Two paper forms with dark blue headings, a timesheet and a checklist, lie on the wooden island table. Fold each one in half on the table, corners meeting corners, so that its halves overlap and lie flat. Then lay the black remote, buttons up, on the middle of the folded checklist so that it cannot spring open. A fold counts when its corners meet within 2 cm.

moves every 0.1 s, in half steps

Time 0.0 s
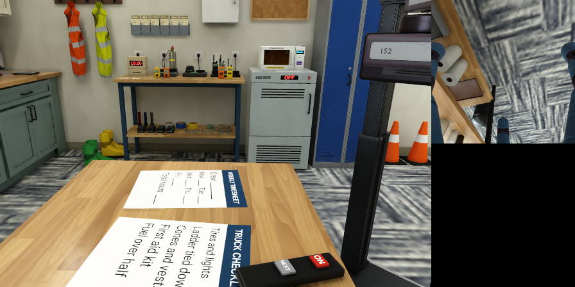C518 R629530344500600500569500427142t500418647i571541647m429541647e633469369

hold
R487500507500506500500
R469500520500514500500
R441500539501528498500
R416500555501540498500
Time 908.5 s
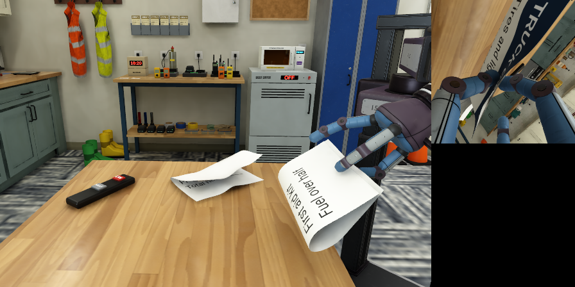C518 R553550372424565503435424502047t500486647i501501642m432539647e609510393

R500494500
R500482500e500482500
R500468500e500468500
R500462500e500462500
R500470500e500470500
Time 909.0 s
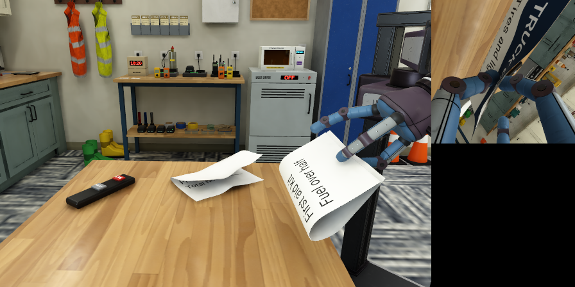C518 R553545372424564503436423502047t500486647i501501642m432539647e609506393

hold
hold
hold
hold
hold
R492502511499506497500
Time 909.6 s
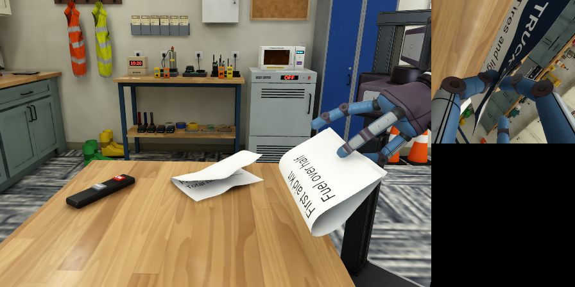C518 R553544372424564503436424502047t500486647i501501642m432539647e609504393

R482506525497512496500
R469510542497518494500
R460512554497524492500
R454512562499528493500
R451512562499530493500
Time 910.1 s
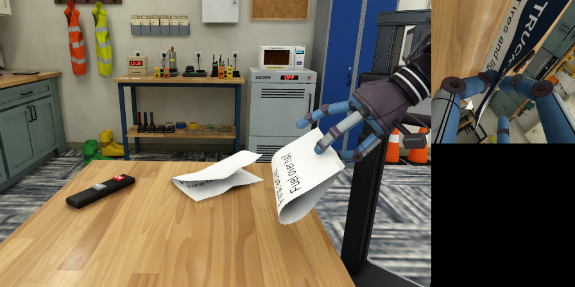C518 R545546382428568514433427514047t500486647i501501642m432539647e602504396

R450510564499530493500
R449508566498530495500
R450506564500530496500
R452504565501530498500
R450502564501530498500
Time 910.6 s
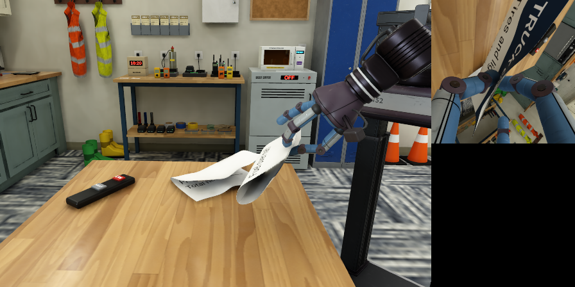C518 R535548397436571529436429530047t500486647i501501642m432539647e590504400

R450500564501532498500
R450496564503532499500
R450496564502530501500
R452494565504530502500
R452494565504530505500
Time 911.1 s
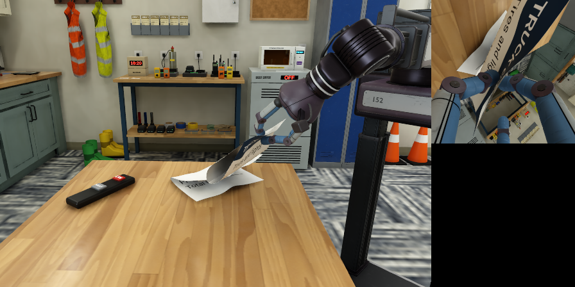C518 R524547413444570544444429543047t500486647i501501642m432539647e576504404

R450492564504530505500
R450490564504530505500
R450486564506530506500
R454484562505528507500
R459488551505524507500
